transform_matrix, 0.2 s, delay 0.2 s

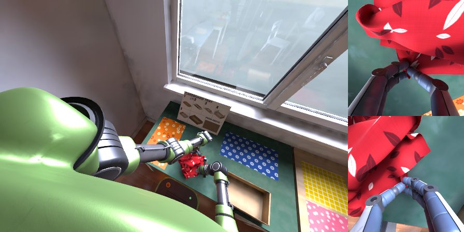R 322 -91 17, 4 0 -100, 33 -94 1, 0, tips 0 -9 145, 12 1 147, -12 1 146. L 447 24 16, -1 -4 -100, -72 69 -2, 0, tips 0 10 144, 12 -3 146, -12 -2 145. Base. Camera 95 31 1010, 50 25 -83, 45 -89 0
right matrix: 0.942 0.332 0.040 0.322 0.332 -0.943 0.001 -0.091 0.038 0.012 -0.999 0.017; gripper: 0.000; thumb: 0.000 -0.009 0.145; index: 0.012 0.001 0.147; middle: -0.012 0.001 0.146
left matrix: -0.690 -0.724 -0.008 0.447 -0.723 0.689 -0.039 0.024 0.034 -0.021 -0.999 0.016; gripper: 0.000; thumb: 0.000 0.010 0.144; index: 0.012 -0.003 0.146; middle: -0.012 -0.002 0.145
base: 0.000 0.000 0.000

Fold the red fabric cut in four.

right matrix: 0.837 0.539 0.090 0.324 0.546 -0.832 -0.096 -0.105 0.023 0.129 -0.991 0.056; thumb: 0.000 0.020 0.126; index: 0.012 -0.023 0.132; middle: -0.012 -0.021 0.133
left matrix: -0.735 -0.673 0.081 0.458 -0.678 0.728 -0.097 0.023 0.007 -0.126 -0.992 0.055; thumb: 0.000 -0.017 0.128; index: 0.012 0.020 0.133; middle: -0.012 0.019 0.133
